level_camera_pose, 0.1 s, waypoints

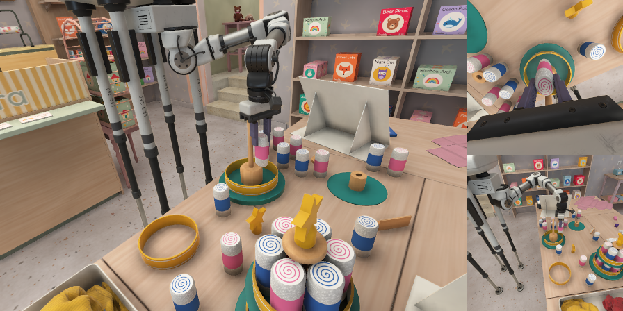R 61 315 655, 0 100 0, -83 0 -56, 33. Base. Camera 1274, -3 49 87, 100 6 0
R515579414500600500417500444033 B500500500

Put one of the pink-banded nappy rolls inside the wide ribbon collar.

R517580414500600500423500436030
